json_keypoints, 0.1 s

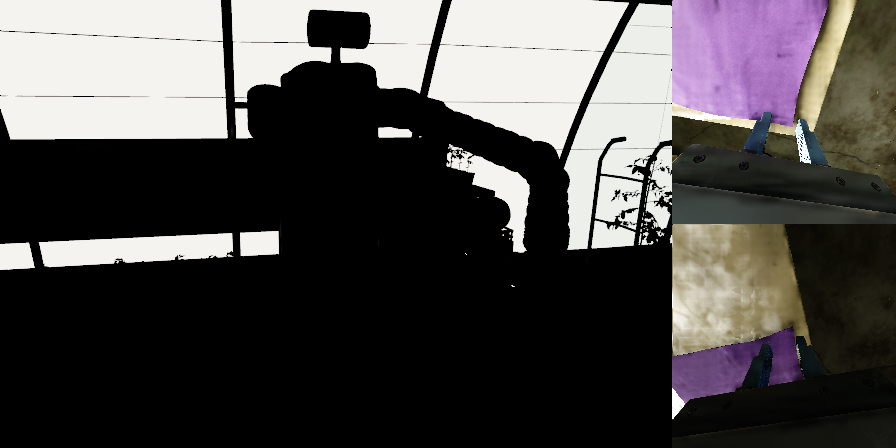R 725 244 834, 0 -5 -100, 7 100 -5, 34. L 954 229 834, 0 -5 -100, 7 100 -5, 36. Base. Camera 1752 -374 1282, -95 22 -23, 22 98 1
{"right": {"points": [725.8, 249.9, 953.6, 723.3, 217.1, 835.0, 727.2, 271.3, 832.4]}, "left": {"points": [954.6, 234.5, 953.6, 956.0, 256.7, 832.5, 952.2, 201.3, 835.1]}, "base": [0.0, 0.0, 0.000]}

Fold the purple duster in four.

{"right": {"points": [724.7, 250.1, 938.0, 722.6, 217.4, 819.4, 726.4, 271.6, 816.8]}, "left": {"points": [954.4, 235.3, 937.6, 956.1, 257.6, 816.5, 952.3, 202.2, 819.0]}, "base": [0.0, 0.1, 0.000]}
